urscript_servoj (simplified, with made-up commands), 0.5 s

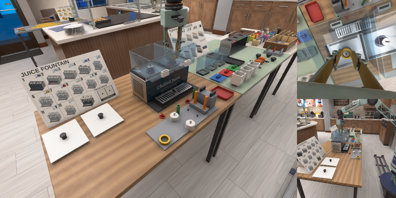R joints 36 48 65 0 67 -165, 805 -570 213, 0 0 -100, 78 63 0, 45. Torso joints 23. Base. Camera 518 269 558, 39 -69 -61, -89 -45 -6
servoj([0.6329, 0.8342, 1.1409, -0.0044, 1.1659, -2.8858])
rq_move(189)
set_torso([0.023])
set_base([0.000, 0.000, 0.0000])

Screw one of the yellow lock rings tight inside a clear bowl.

servoj([0.6333, 0.8358, 1.1443, -0.0044, 1.1599, -2.8861])
rq_move(204)
